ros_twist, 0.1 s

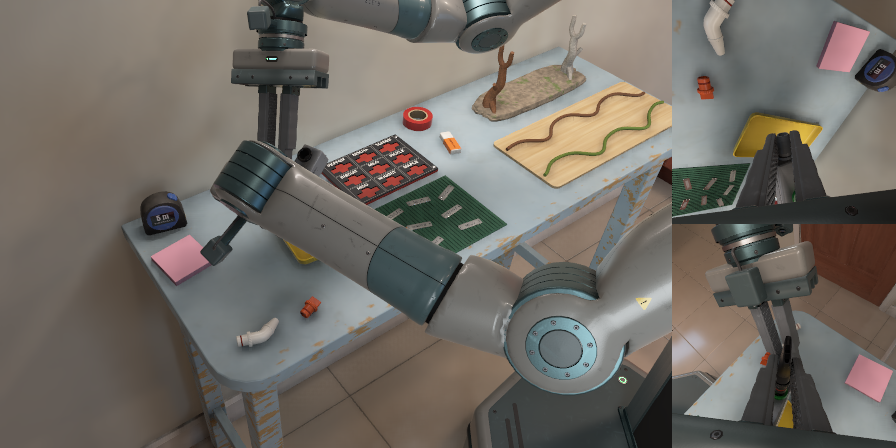R 683 -26 1008, 2 59 -80, 93 -30 -20, 16. L 687 1 930, 5 -58 -81, 90 -33 29, 16. Camera 561 657 1573, 4 -72 -70, -100 -6 1

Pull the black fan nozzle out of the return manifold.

right_twist: {linear: {x: 0.008, y: 0.010, z: 0.027}, angular: {x: 0.09, y: 0.10, z: 0.18}}
right_gripper: {position: 0.000}
left_twist: {linear: {x: 0.000, y: 0.000, z: 0.000}, angular: {x: 0.00, y: 0.00, z: 0.00}}
left_gripper: {position: 0.000}
